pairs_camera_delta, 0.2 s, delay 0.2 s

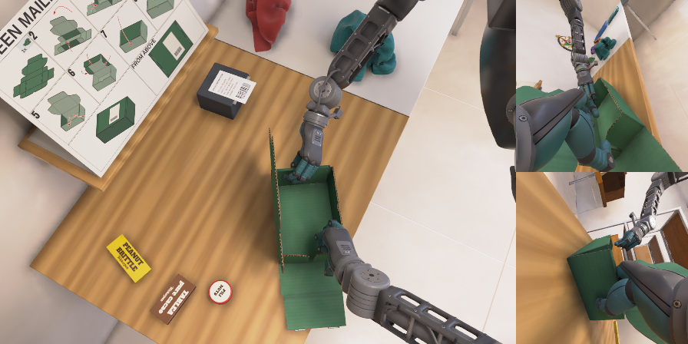R 89 1 1207, -60 60 53, 22 76 -62, 7, tips 17 46 122, 20 69 124, 4 69 124, -12 69 122. L 154 182 1068, -33 29 90, 0 95 -30, 30, tips 16 -16 107, 16 -78 107, 6 -44 74, -10 -40 66. Base. Camera 1138, -4 -42 -91

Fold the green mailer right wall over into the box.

R: position x=+0 y=+3 z=+7 rotation rx=+0.3 ry=-1.2 rz=+0.0 grip=-7 thumb thumb_x=+2 thumb_y=+26 thumb_z=-14 index index_x=+0 index_y=-13 index_z=-3 middle middle_x=+0 middle_y=-4 middle_z=-2 ring ring_x=+0 ring_y=-2 ring_z=+0 | L: position x=+1 y=+3 z=+5 rotation rx=+0.2 ry=-0.4 rz=-0.6 thumb thumb_x=-1 thumb_y=+0 thumb_z=+0 index index_x=+0 index_y=+0 index_z=+0 middle middle_x=+0 middle_y=+0 middle_z=+0 ring ring_x=+0 ring_y=+0 ring_z=+0 | base forward=+0 left=+0 turn_left=+0.0
